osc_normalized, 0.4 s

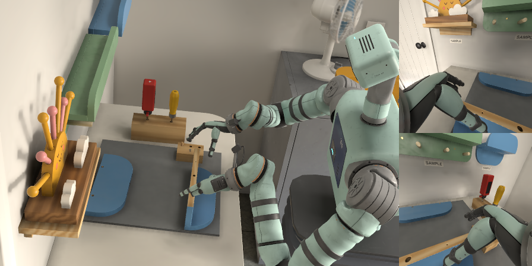R 468 -154 141, 43 44 -78, 72 -70 0, 81, tips 13 -11 103, 20 86 105, 5 89 105. L 467 49 140, 49 -51 -71, -72 -69 0, 60, tips 13 10 103, 13 -88 104, 5 -37 62. Base. Camera 482 1256 1174, 0 -82 -57, -99 -7 11

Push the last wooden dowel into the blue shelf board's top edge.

[0.023, -0.052, -0.003, -0.029, 0.012, 0.083, -0.56, 0.001, 0.105, 0.004, 0.000, -0.088, 0.005, 0.000, -0.077, 0.000, 0.026, 0.009, 0.004, 0.011, 0.010, -0.055, -0.27, -0.001, -0.029, 0.009, -0.001, 0.035, 0.008, 0.000, 0.000, 0.000, 0.000, 0.000, 0.000]
